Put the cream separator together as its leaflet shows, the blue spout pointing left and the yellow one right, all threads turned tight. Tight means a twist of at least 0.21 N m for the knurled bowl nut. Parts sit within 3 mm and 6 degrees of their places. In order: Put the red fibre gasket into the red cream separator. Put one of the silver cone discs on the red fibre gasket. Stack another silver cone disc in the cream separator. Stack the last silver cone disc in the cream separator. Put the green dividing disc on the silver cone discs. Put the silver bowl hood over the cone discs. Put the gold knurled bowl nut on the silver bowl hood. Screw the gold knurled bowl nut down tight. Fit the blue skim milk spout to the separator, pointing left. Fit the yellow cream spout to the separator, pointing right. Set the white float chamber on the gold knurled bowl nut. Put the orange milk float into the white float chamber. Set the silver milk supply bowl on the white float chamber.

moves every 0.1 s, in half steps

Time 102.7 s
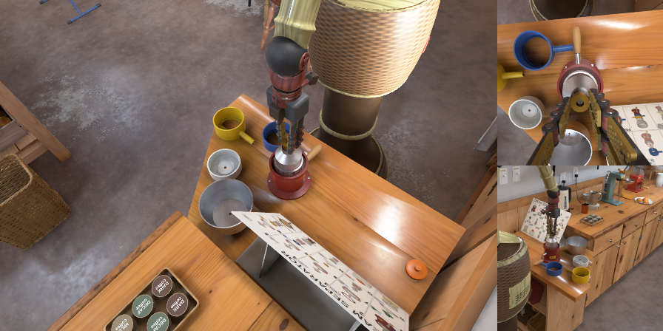C556 R509673386499600500562501422030e547521437

R504496502500616498500
R504496500500614498500
R504496500498614500500
R504496500498614500500
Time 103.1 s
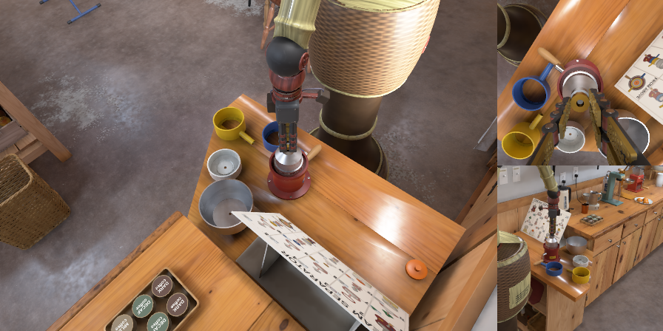C556 R509673386500600500484500401030e547521437

R504496500498614500500
R504496500498616500500
R504496500498616500500
R502496500498614500500
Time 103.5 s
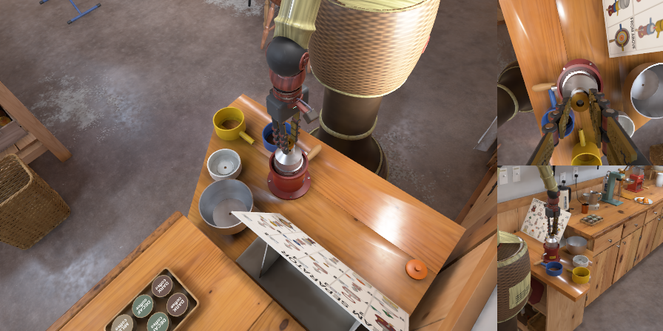C556 R509673386500600501416500446030e547521437

R502496500498614500500
R502496500498616500500
R502496500500612500500
R502496500500576500500
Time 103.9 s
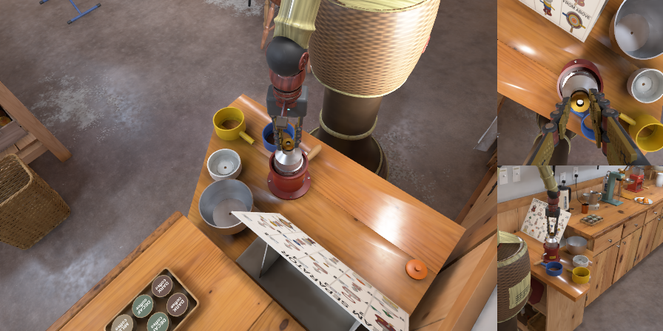C556 R509673386500600500403500526030e547521437

R502496500500532500500
hold
hold
R502496500498500500510
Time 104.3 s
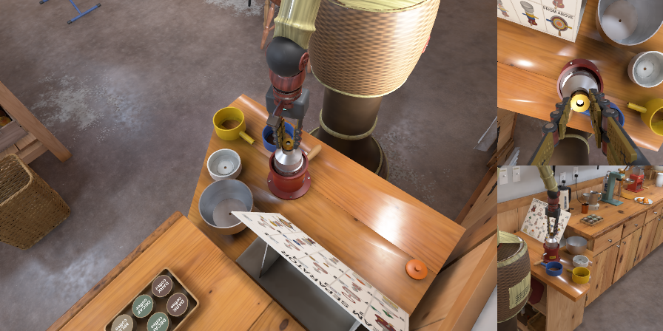C556 R509673386500600500408500539030e547521437

R502496500498500500509
hold
hold
R502496500500500500500
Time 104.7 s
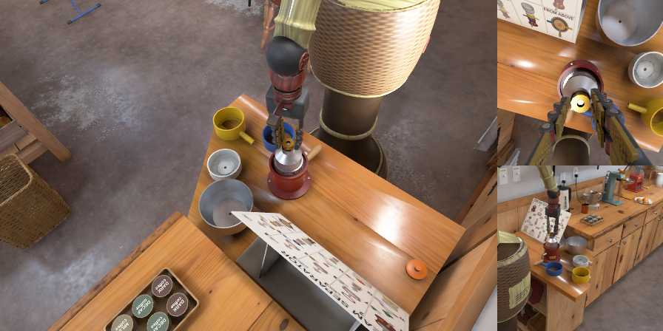C556 R510673385500600500408500539039e547521437

hold
R502498502500496500500
R502498504500462500500
R500496504500418500500
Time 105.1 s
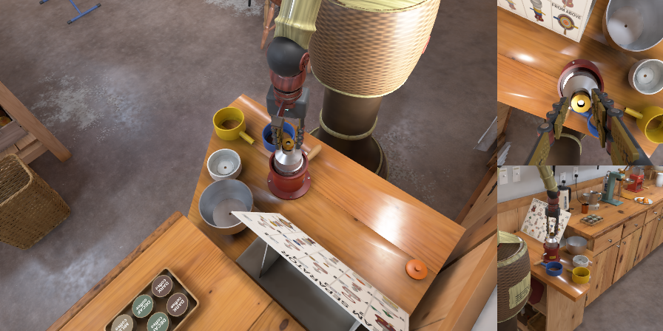C556 R510673386500600500402500522039e547521437

R500496502500392500500
R500496500500386500500
R502498502500386500500
R502498502500386500500
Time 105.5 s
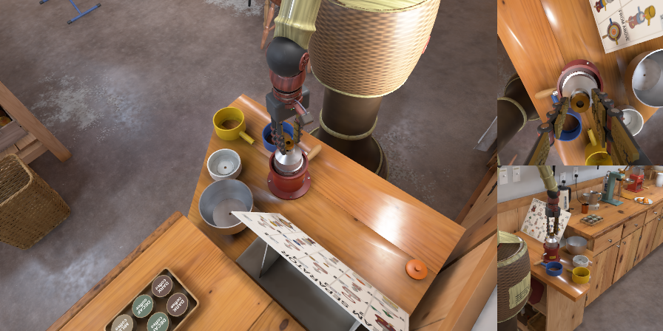C556 R510673385500600500418500443039e547521437

R502496502500386500500
R500496502498386500500
R500496502498386500500
R500498504500384500500
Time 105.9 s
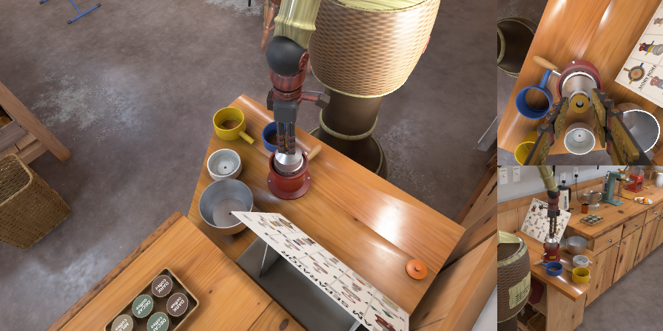C556 R510673385500600500487500401039e547521437

R500496502500384500500
R502498502500386500500
R502496502500386502500
R502496502500386502500
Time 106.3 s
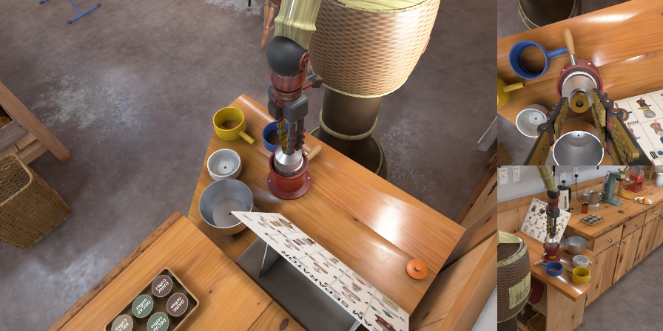C556 R510673386500600500565500424039e547521437

R500496502500386500500
R500498502500386500500
R500498502500386500500
R502496502500384500500
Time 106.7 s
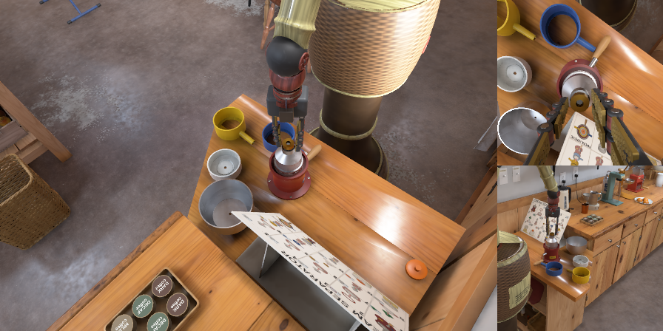C556 R510673386500600500600500497039e547521437

R502496502500384500500
R500496500500386500500
R500498500498386500500
R502498502498386500500
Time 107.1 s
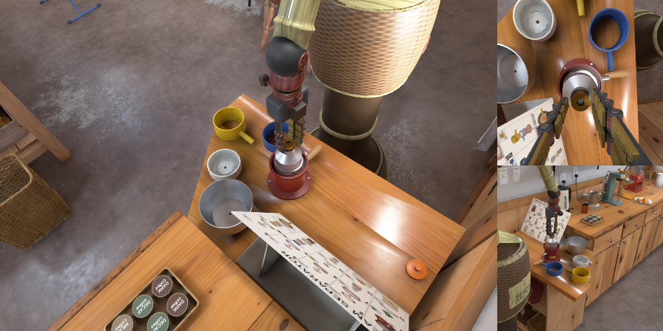C556 R510673385501600500569500572039e547521437

R502498504500386502500
R500496502500386502500
R502496502500386500500
R502496502500386500500
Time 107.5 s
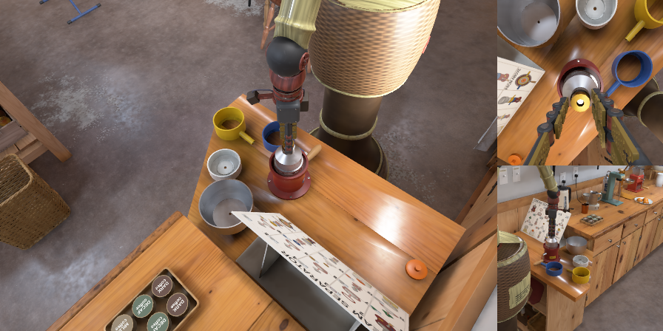C556 R510673386500600500493500600039e547521437

R500496502498384500500
R500496502498388500500
R502498502500424500500
R502498502500468500500
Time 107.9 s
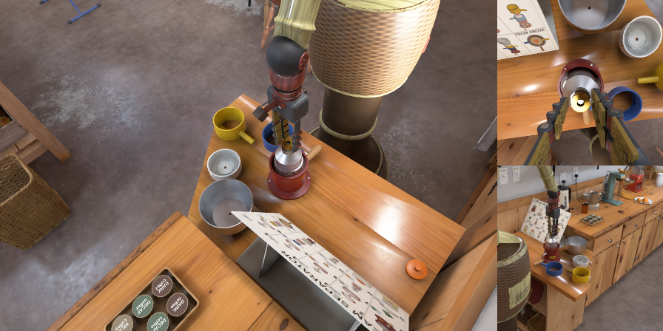C556 R510673386500600500434500575039e547521437

R502498502500492500500
R500496502
hold
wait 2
R502498502500502500461
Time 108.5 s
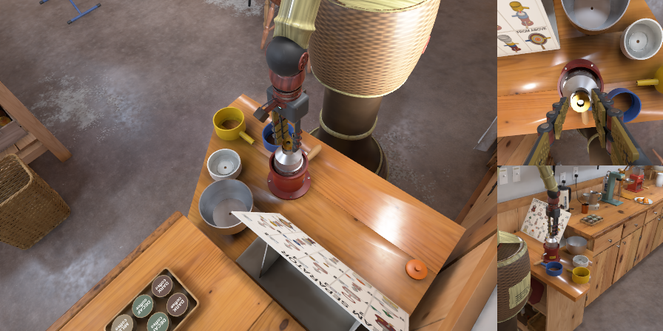C556 R510673385500600500433500574039e547521437

hold
hold
hold
R500496502
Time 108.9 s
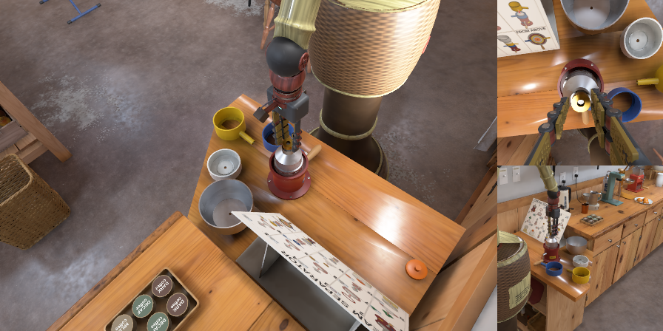C556 R510673386500600500433500575034e547521437

hold
hold
R502496500
hold
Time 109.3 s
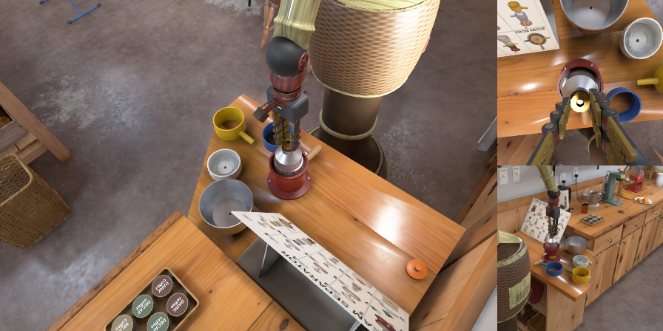C556 R509673386500600500433500575030e547521437

hold
R502496500500516500500
R502496500500560500500
R502496500500598500500
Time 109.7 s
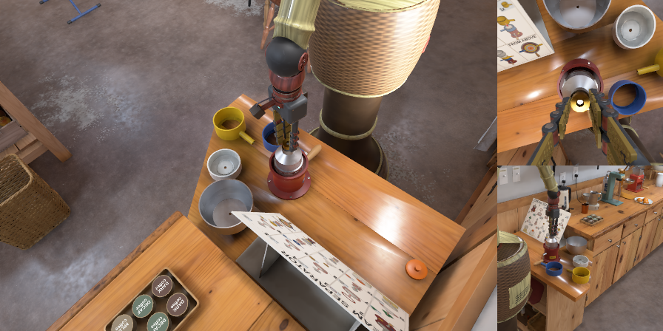C556 R510673386500600500456500590030e547521437

R502496500500612500500
R502496500500614500500
R502496500500616500500
R502496500500618500500
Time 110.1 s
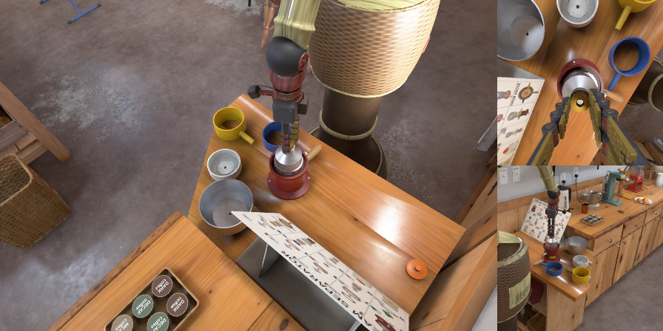C556 R509673386500600500537500593030e547521437

R502496500500616500500
R502496502500616500500
R502496502500616500500
R502496502500616500500
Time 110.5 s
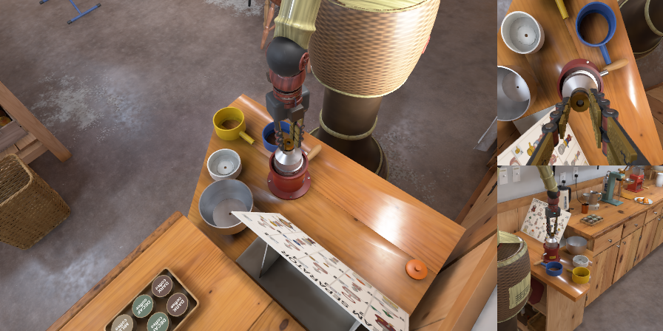C556 R509673386500600500594500535030e547521437

R502496502500614500500
R502496502500614498500
R502496502500616498500
R502496502500616500500
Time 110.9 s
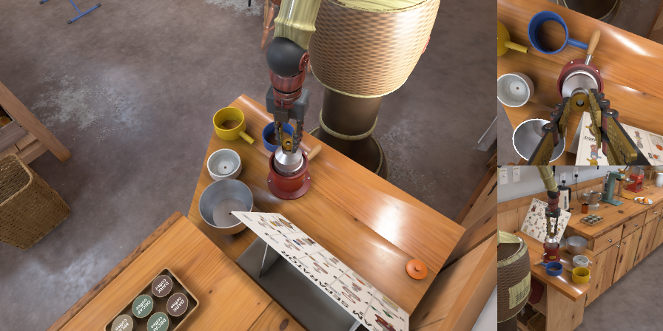C556 R509673386500600500588500453030e547521437

R504496502500614500500
R504496502500614498500
R504496502500616498500
R504496502500616500500
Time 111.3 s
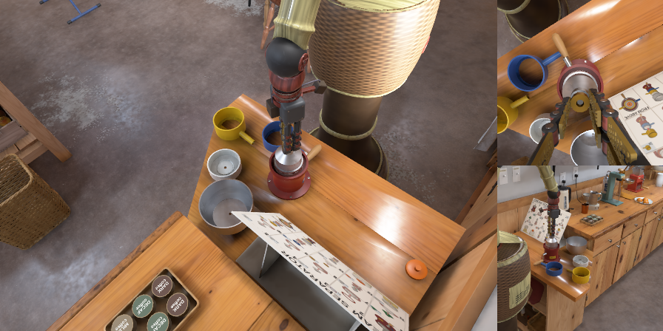C556 R509673386500600501525500403030e547521437

R504496500498614500500
R504496500498614500500
R504496500500616500500
R504496500500616500500
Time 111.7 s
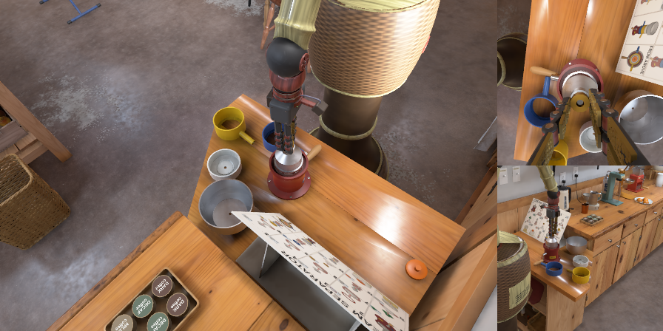C556 R509673386500600501445500417030e547521437

R504496500498614500500
R502496500498614500500
R502496500498614500500
R502496500500616500500
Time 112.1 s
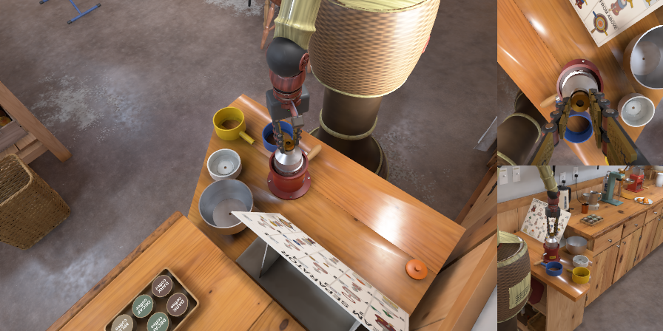C556 R509674386500600500401500485030e547521437

R502496500500616500500
R502496500498598500500
R502496500498554500500
hold
